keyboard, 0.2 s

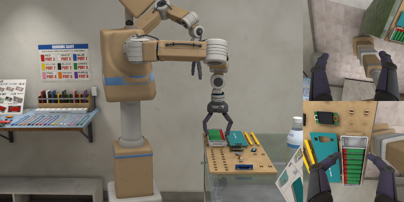R 283 513 1629, 0 100 0, -100 0 8, 72, tips 0 -45 146, 0 44 147. L 238 313 2048, 0 100 0, 16 0 -99, 126, tips 0 75 146, 0 -74 147. Base. Camera 580, -1 22 98, 100 3 0

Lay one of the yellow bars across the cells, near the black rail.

R> a2 s11 e1 L> s2 B 1 4 0.5
